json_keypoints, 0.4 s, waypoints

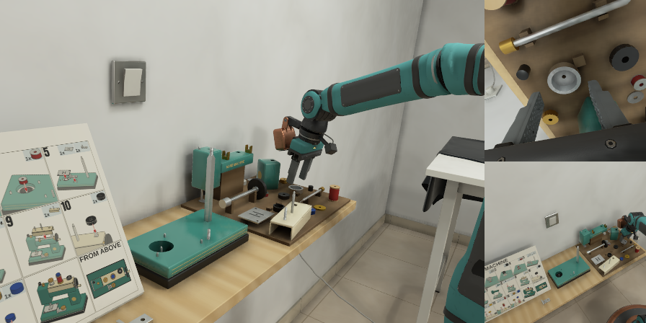R 576 -146 55, 21 0 -98, 1 100 0, 56. Base. Camera -19 846 405, 61 -75 -27, -76 -65 7
{"arm": {"points": [550.4, -145.3, 172.6, 575.1, -183.5, 55.2, 575.9, -107.6, 55.2]}, "base": [0.0, 0.0, 0.000]}

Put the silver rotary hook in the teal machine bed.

{"arm": {"points": [551.7, -144.3, 149.1, 576.0, -182.6, 31.7, 577.5, -106.7, 31.8]}, "base": [0.0, 0.1, 0.000]}
